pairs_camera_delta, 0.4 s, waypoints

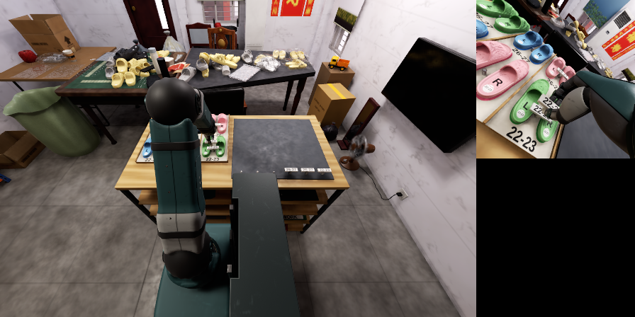R -149 -96 921, 0 64 77, -2 -77 64, 15, tips 15 31 124, 21 61 125, 4 61 125. Base. Head -90 50. Camera 746, 0 -64 -77

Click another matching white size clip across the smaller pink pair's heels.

position x=+0 y=+0 z=+0 grip=-15 thumb thumb_x=+2 thumb_y=+18 thumb_z=-6 index index_x=-1 index_y=-12 index_z=-4 middle middle_x=-1 middle_y=-6 middle_z=-2 | base forward=+100 left=+0 turn_left=-0.1
